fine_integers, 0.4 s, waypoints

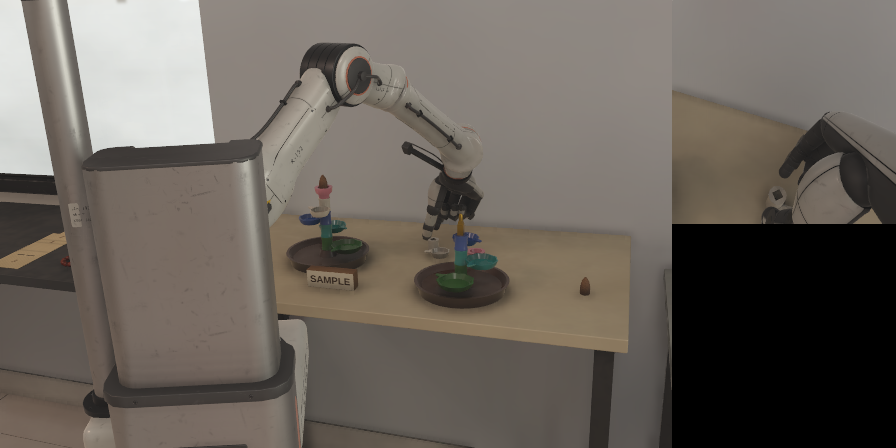R 695 -393 66, 16 32 -93, 90 -44 0, 26, tips 21 34 176, 22 100 178, 9 62 105, -14 57 94, -30 55 85. Camera -998 -198 668, 95 2 -32, 0 -100 -6
69527,-39322,6554,-24736,-15383,-4596,2607,2142,3366,17643,2174,10009,17820,888,6196,10507,-1391,5726,9397,-3030,5543,8488

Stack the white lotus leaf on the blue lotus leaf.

70035,-39645,3731,-24761,-15219,-4525,2636,2157,3352,17642,2155,9871,17809,872,6242,10489,-1392,5727,9363,-3003,5546,8502
